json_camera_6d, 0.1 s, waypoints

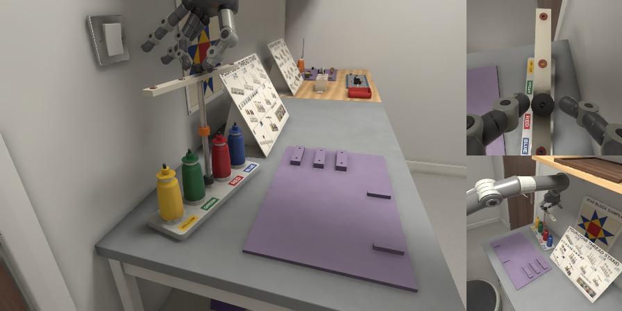R -71 -199 588, -24 97 -1, -85 -20 49, 34, tips 0 -29 176, 30 124 157, 0 28 178, -30 122 159. Base. Camera 404, -4 -90 -44
{"arm": {"position": [-0.071, -0.199, 0.588], "rotation": [-0.469, -0.129, -0.874, -0.850, -0.204, 0.486], "gripper": 0.034, "thumb": [0.000, -0.029, 0.176], "index": [0.030, 0.124, 0.157], "middle": [0.000, 0.028, 0.178], "ring": [-0.030, 0.122, 0.159]}, "base": [0.000, 0.000, 0.000]}

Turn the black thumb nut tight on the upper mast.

{"arm": {"position": [-0.071, -0.199, 0.588], "rotation": [-0.476, -0.129, -0.870, -0.846, -0.203, 0.493], "gripper": 0.029, "thumb": [0.000, -0.026, 0.177], "index": [0.030, 0.126, 0.155], "middle": [0.000, 0.026, 0.179], "ring": [-0.030, 0.125, 0.158]}, "base": [0.000, 0.000, 0.000]}
